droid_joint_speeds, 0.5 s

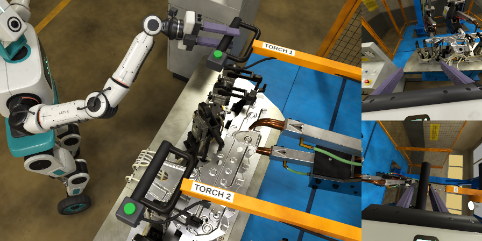R joints 114 23 -70 53 -148 68 -41, 766 -313 1465, 93 -34 -16, 13 -12 98, 50. L joints 115 66 -43 108 -70 99 19, 388 254 1378, 66 -45 -60, -60 -80 -5, 128. Torso joints 382. Camera 325 -969 2230, 21 47 -86, 94 -33 5

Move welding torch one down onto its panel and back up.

[-0.03, 0.02, -0.01, 0.04, -0.01, 0.00, 0.03, 1.00, 0.00, 0.00, 0.00, 0.00, 0.00, 0.00, 0.00, 0.00, -0.001]
